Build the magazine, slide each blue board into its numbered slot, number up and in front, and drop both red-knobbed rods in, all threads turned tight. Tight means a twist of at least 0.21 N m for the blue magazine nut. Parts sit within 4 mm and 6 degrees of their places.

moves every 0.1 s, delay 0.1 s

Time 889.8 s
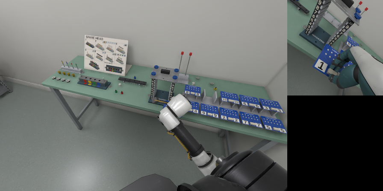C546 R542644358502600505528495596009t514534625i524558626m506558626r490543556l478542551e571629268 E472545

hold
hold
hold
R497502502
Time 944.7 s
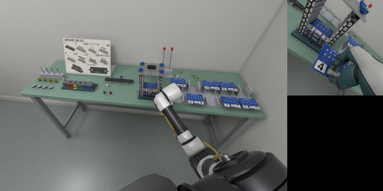C545 R530652383501600505511495599009t515532624i524556625m506557625r490541556l478541552e550630284 E472545

R450504498
R459503506
R475501515
R489499522
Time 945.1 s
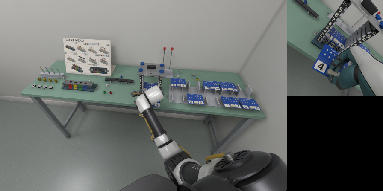C545 R513654384501600505511495599009t515532624i524556625m506557625r490543556l478542551e533630285 E472545

R499498523
R502497519
R502498512
hold
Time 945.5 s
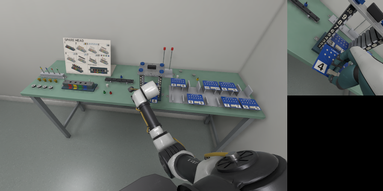C546 R512654392501600505511495599009t515532624i524556625m506557625r490543556l478542551e531626292 E472545

hold
hold
hold
R499498503501502500500
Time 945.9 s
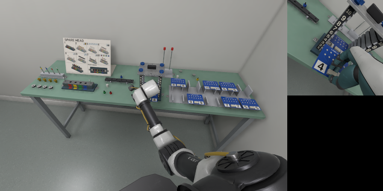C546 R512654393501600505511495599009t515532624i524556625m506557625r490543556l478542551e532626292 E472545

R499498507501503500500
R500497510501503500500
R501498511
R501498513
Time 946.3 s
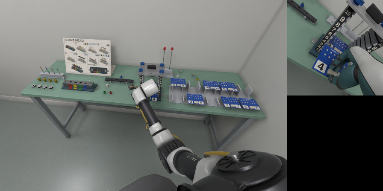C546 R512654396501600506514494599009t515532624i524556625m506557625r490543556l478542551e530625295 E472545

R502499515501500499500
R502498519502500499500
R503499520503500500500
R502499519503500500500
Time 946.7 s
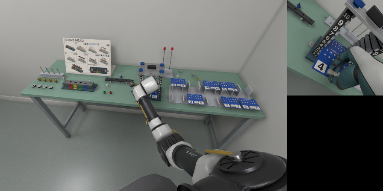C546 R513655403502600507515493599009t515532624i524556625m506557625r490543556l478542551e530621300 E472545

R502499514
R500498507
R500498501501500500500
hold
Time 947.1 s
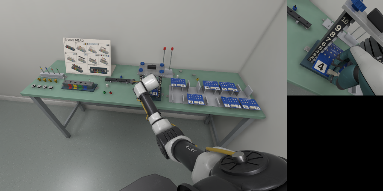C546 R513655409502600509515491599009t515532624i524556625m506557625r490543556l478542551e529619303 E472545

hold
hold
R499497499505500499500t501507498i499497499m500496498
R499496499511499499500t500499500i500499500m500499500
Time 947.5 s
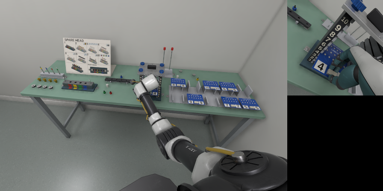C546 R513655409502599510515490598009t515532624i524556625m506557625r490543556l478542551e529619302 E472545

R500496500516498498500t500498500i500502500m500502500
R501495501518498498500t500496500i500504500m500504500
R501495505519499498500t500496500i500505500m500505500
R502495509520500497500i500504500m500504500
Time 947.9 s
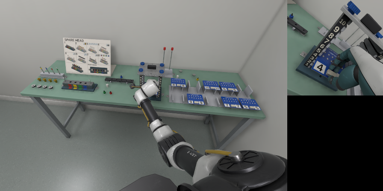C546 R514654410504595531512469594015t515529624i524559626m506560625r490543556l478542551e532624295 E472545

R502495512521500497500i500503500m500503500
R501496512519500498500m500502500
R500497511514499499500t500502500i500502500m500502500r500499502l500499501
R500497509508499499500r500497503l501497503
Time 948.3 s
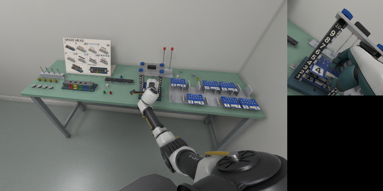C546 R514652416507584554511445583022t514526625i524563626m506563625r490543556l478542551e534625294 E472545

R501497505r500498506l501498505
hold
R500498499t500501500
Rr500500502l500500502
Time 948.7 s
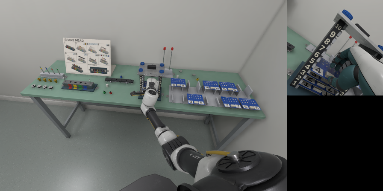C546 R515652419507581558510442581021t514528625i524564626m506564625r490541562l479539556e535625295 E472545

Rr500500502
Rr500500502l500500502
Rr500500502
R500497498r500500502l500500502
hold
Rr500500501
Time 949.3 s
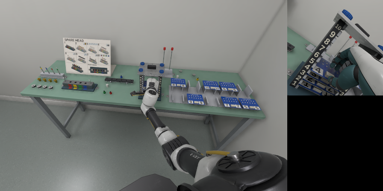C546 R515652419507581558510442581020t515529625i524564626m506564625r490541565l478539559e535625295 E472545

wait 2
R499498500
R500498501
R500497502
hold
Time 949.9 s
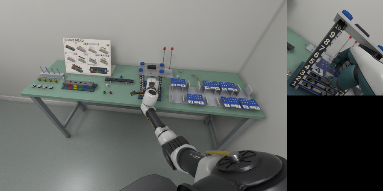C546 R515652419507581558510442581020t515529625i524564626m506564625r490541566l478539559e535624296 E472545

R500498500
Rl501500501
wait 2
R500498500
R501498501
hold
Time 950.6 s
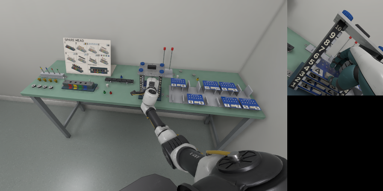C546 R515652420508581558510441580020t515529625i524564626m506564625r490541566l479539560e535624297 E472545

hold
hold
R500498494t500496500i500504500m500504500
R499498486499500501500
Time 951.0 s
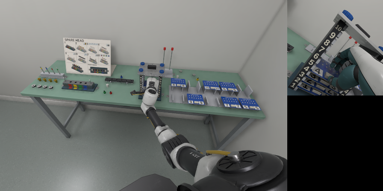C546 R515651420508581558510441580021t515528625i524565626m506565625r490541566l479539560e535624296 E472545

R497498473i500504500l499501500
R495496463498500501500
R495496461497499500500
R499497465496499500500l500499500
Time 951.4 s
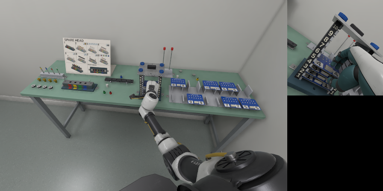C546 R513651407507583556510444582028t514525625i524568626m506568625r490541566l478540560e536630285 E472545

R513499472493498500500
R527501478490497500500
R542502485486495500500
R552503491484494500500
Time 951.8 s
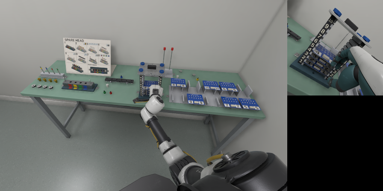C545 R523652398505589545507455589028t514525625i524568626m506568625r490541566l478539560e546632280 E472545

R557501497483492500500
R557500500483492500500
R551499502485492500500
R544499503486492500500
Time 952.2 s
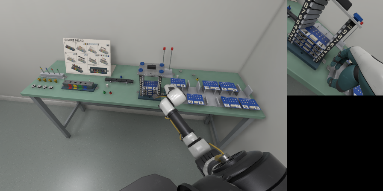C546 R545653397501597525496476597028t514525625i524568626m506568625r490541566l478539560e570624286 E472545

R531499503490494500500
R520498502493496500500
R508499500
R502498499
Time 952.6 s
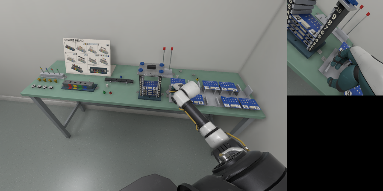C546 R554654398500599514490486598028t514525625i524568626m506568625r490541566l478539560e580617290 E472545

hold
hold
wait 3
R499499500
hold
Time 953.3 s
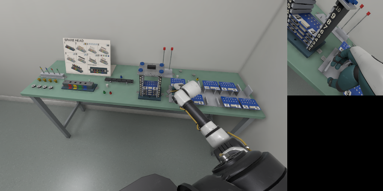C546 R554654398500599514490486599028t514525625i524568626m506568625r490541566l478539560e580617290 E472545

hold
hold
B500498499
B499493495
B498486490
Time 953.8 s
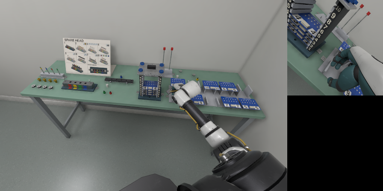C545 R555654398500599514490486598028t514525625i524568626m506568625r490541566l478539560e581617290 E472545

B497478484
B496470479
B495464475
B495460472
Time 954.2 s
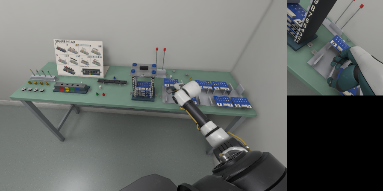C545 R556654398500599514490486599028t514525625i524568626m506568625r490541566l478539560e583617290 E472545

B494457470
B494456469
B493454468
B494456468
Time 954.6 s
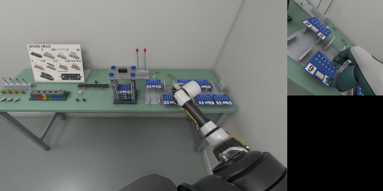C546 R555654398500599514490486599028t514525625i524568626m506568625r490541566l478539560e583617290 E472545

B494459470
B495462473
B495466477
B496473481
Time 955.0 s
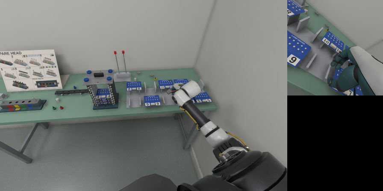C546 R554654398500599514490486598028t514525625i524568626m506568625r490541566l478539560e581617289 E472545

B497480485
B499488491
hold
hold
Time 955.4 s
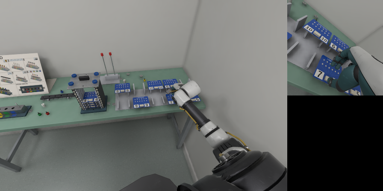C546 R553654397500599514490486598028t514525625i524568626m506568625r490541566l478539560e578617289 E472545

hold
hold
hold
hold
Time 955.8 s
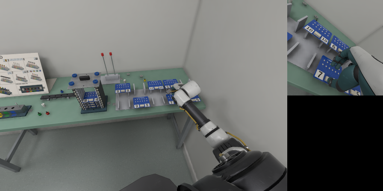C545 R555654398500599514490486598028t514525625i524568626m506568625r490541566l478539560e580617290 E472545

hold
hold
hold
hold
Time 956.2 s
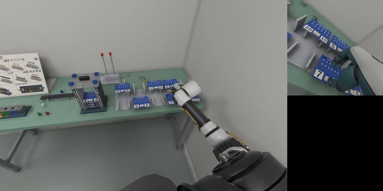C546 R554654398500599514490486598028t514525625i524568626m506568625r490541566l478539560e579617290 E472545

hold
R504499500
R510499501
R520500503499500500500
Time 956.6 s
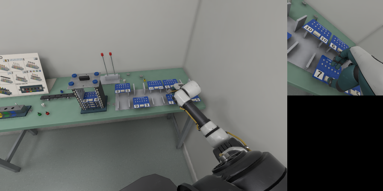C546 R556654398500599514490486598028t514525625i524568626m506568625r490541566l478539560e581616290 E472545

R529501504
R539502507498499500500
R545503508498499500500
R548504509497499500500
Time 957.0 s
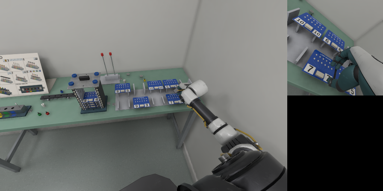C546 R568655400500599512489488599028t514525625i524568626m506568625r490541566l478539560e588609292 E472545

R548506509497498500500
R541508508497498500500
R533510507497498500500
R521509504497499499500
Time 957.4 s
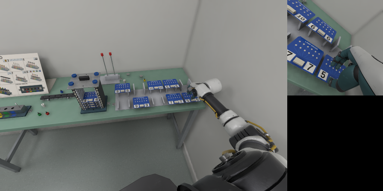C546 R586659404499600507487492599028t514525625i524568626m506568625r490541566l478539560e590603297 E472545

R511507502498499499500
R504504500
hold
hold
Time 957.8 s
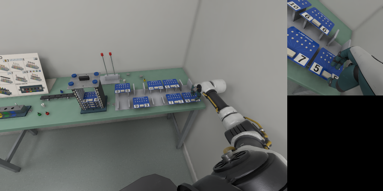C546 R591662405499600505486495599028t514525625i524568626m506568625r490541566l478539560e588603299 E472545

hold
hold
R498502498
R498506498
R498511498
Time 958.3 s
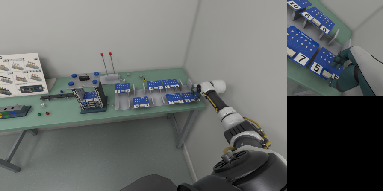C546 R590664405500600505486495599028t514525625i524568626m506568625r490541566l478539560e587604299 E472545

R498514498
R498513498
R498509498
R499504499
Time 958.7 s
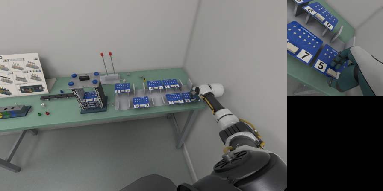C546 R590669405499600505486495599028t514525625i524568626m506568625r490541566l478539560e584606300 E472545

hold
hold
Rt501506500i500495500m500495500
hold
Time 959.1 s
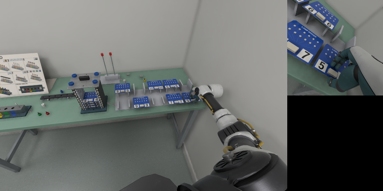C545 R590669405499600506486494599027t515526625i524567625m506567625r490541566l478539560e584606301 E472545

Rt500506500i500495500m500495500
Rt500505500i500494500m500495500
Rt500505500i500494500m500495500
Rt500505500i500493500m500495500
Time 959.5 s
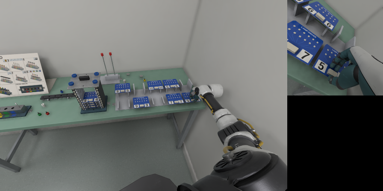C545 R590669405499600506486494599015t515532625i524562626m506560625r490541566l478539560e584606301 E472545

Rt500500499i500493500m500495500
Rt500500499i500493499m500499500
Rt500504499i499497499m500499499
Rt501511498i499497499m500498499l501501499
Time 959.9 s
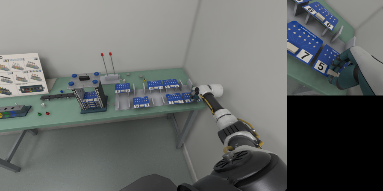C545 R590669405499600506486494599012t515530625i524556626m506558625r490541566l478539560e584606301 E472545

Rt501518496i499496498m500495498r500500497l501500497
Rt502519494i499493497m499493497
R500500498r500500497l501500497
R500495498i498492497r500500497l501501497
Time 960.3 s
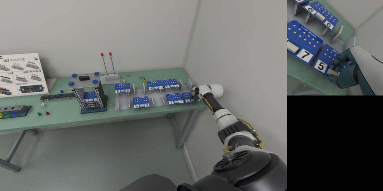C545 R590669405499600506486494599009t515533625i524557626m506558625r490540563l479539557e584606301 E472545

R499488497t502516495
R498477496m500492496r500500497l500500498
R496469495r500500497l500500498
R488467491
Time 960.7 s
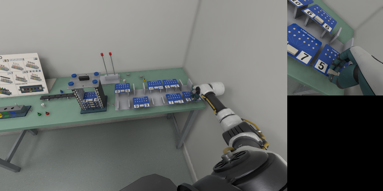C546 R590662404500600505486495599009t515534625i524557626m506558625r490540559l479540554e589604298 E472545

R476469487500501500500
R463475482500503500500r499501498l500501498
R454481480500504501500
R449489479500504501500
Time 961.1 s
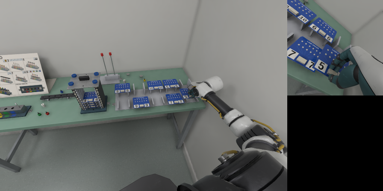C546 R577653398500600506489495599009t515533625i524557626m506558625r490541557l479540552e595602292 E472545

R448494480500503500500
R448497480500503500500r500502499l500501499
R448498480499504500500
R452497481499504500500
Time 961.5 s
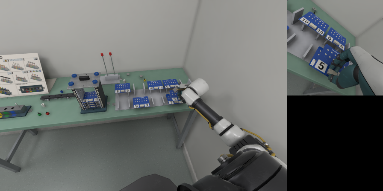C546 R557651390500600505494495600009t515533625i524557626m506558625r490542556l478541551e587613288 E472545

R458496484500503500500
R470496488
R481497492
R492498496
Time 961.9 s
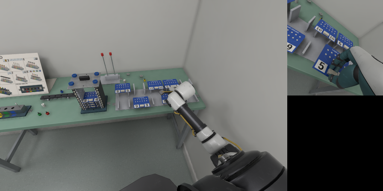C545 R545650385500600505497495600009t515533625i524557626m506558625r490543556l478542551e576621285 E472545

R497498498
hold
hold
B500504504
